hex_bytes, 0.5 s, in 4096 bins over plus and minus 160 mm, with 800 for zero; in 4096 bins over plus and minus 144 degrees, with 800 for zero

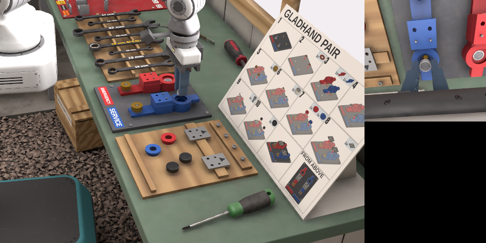R 36 707 1163, 1 100 0, -34 0 94, 19. Base. Camera 775, 3 57 82, 100 -5 0

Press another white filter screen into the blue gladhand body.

7F8805840800800800DD1800800800
